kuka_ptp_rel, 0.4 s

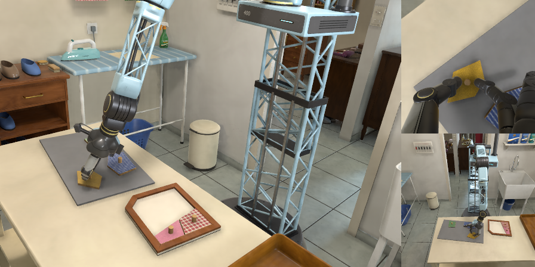R joints -3 83 4 75 103 -25 28, 845 -22 48, 27 -33 -91, -69 -72 6, 26, tips 0 -26 176, 30 123 159, 0 23 178, -30 123 159. Torso joints 894. Camera 1191 1011 702, -56 -71 -43, -81 59 7

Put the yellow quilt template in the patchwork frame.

PTP_REL {A1 0.06, A2 0.53, A3 0.13, A4 -0.61, A5 0.04, A6 -0.12, A7 -0.18}
GRIP(24.2)
SET_thumb({thumb_x 0.0, thumb_y 2.2, thumb_z 0.0})
SET_middle({middle_x 0.0, middle_y -1.9, middle_z 0.1})
